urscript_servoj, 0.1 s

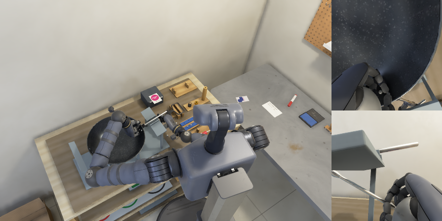R joints 20 16 -60 93 -65 -29 124, 537 90 106, 53 67 -51, 75 -9 66, 0, tips 18 40 106, 19 55 107, 7 45 63, -11 43 56, -22 42 51. L joints 34 55 -34 112 81 -86 153, 483 204 178, 28 -83 -49, 26 -42 87, 0, tips 18 -35 106, 19 -54 107, 6 -44 63, -10 -41 57, -22 -41 51. Torso joints 729. Base. Camera -417 386 1478, 58 -22 -78, -33 -94 2
servoj([0.3483, 0.2822, -1.0502, 1.6202, -1.1294, -0.5061, 2.1632]) # right
rq_move(255) # right
set_thumb([0.018, 0.040, 0.106]) # right
set_index([0.019, 0.055, 0.107]) # right
set_middle([0.007, 0.045, 0.063]) # right
set_ring([-0.011, 0.043, 0.056]) # right
set_little([-0.022, 0.042, 0.051]) # right
servoj([0.5992, 0.9633, -0.5999, 1.9498, 1.4185, -1.5051, 2.6681]) # left
rq_move(255) # left
set_thumb([0.018, -0.035, 0.106]) # left
set_index([0.019, -0.054, 0.107]) # left
set_middle([0.006, -0.044, 0.063]) # left
set_ring([-0.010, -0.041, 0.057]) # left
set_little([-0.022, -0.041, 0.051]) # left
set_torso([0.729])
set_base([0.000, 0.000, 0.0000])

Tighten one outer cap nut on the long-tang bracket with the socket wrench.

servoj([0.4823, 0.3596, -1.1386, 1.6867, -0.6443, -0.5185, 1.8886]) # right
set_thumb([0.023, 0.064, 0.089]) # right
set_index([0.027, 0.025, 0.075]) # right
set_ring([-0.010, 0.043, 0.056]) # right
servoj([0.5527, 1.0016, -0.6009, 2.0297, 1.2991, -1.4045, 2.5589]) # left
set_thumb([0.018, -0.042, 0.103]) # left
set_index([0.020, -0.048, 0.104]) # left
set_ring([-0.011, -0.042, 0.057]) # left
set_little([-0.021, -0.042, 0.051]) # left
set_base([0.000, 0.000, 0.0001])
